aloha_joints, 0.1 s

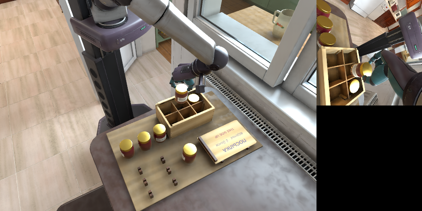R joints 25 66 44 91 145 -82 3, 422 33 189, -11 25 -96, -91 -41 0, 28, tips 16 18 124, 15 77 126, 6 45 63, -10 43 56, -22 42 51. Torso joints 820. Base. Camera 792 -482 817, -46 46 -76, 74 68 -4
[0.442, 1.160, 0.769, 1.584, 2.536, -1.435, 0.052, 0.29, 0.016, 0.018, 0.124, 0.015, 0.077, 0.126, 0.006, 0.045, 0.063, -0.010, 0.043, 0.056, -0.022, 0.042, 0.051, 0.820, 0.000, 0.000, 0.000]

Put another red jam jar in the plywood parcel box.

[0.436, 1.181, 0.759, 1.572, 2.525, -1.424, 0.050, 0.13, 0.016, 0.032, 0.122, 0.016, 0.062, 0.123, 0.006, 0.045, 0.063, -0.010, 0.043, 0.056, -0.021, 0.041, 0.051, 0.820, 0.000, 0.000, 0.000]
